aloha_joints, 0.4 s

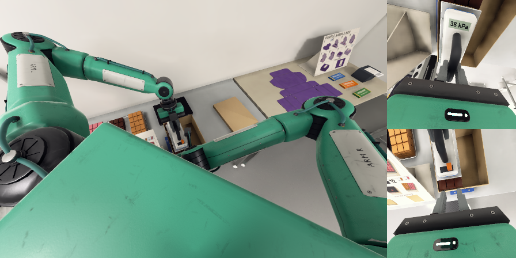R joints 81 -5 -112 125 -139 78 -88, 292 154 191, 32 35 -88, 75 -66 0, 26. L joints 96 66 -120 126 98 -63 102, 380 259 201, -23 -27 -93, 75 -66 1, 18. Torso joints 819. Base. Camera 116 33 745, 47 23 -85, 44 -90 0
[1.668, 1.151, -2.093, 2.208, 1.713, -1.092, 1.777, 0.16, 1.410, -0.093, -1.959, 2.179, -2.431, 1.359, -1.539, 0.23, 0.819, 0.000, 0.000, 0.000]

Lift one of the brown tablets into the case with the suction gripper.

[1.558, 1.096, -2.157, 2.133, 1.622, -0.966, 1.760, 0.00, 1.316, -0.131, -2.062, 1.968, -2.522, 1.221, -1.588, 0.23, 0.818, 0.000, 0.000, 0.000]
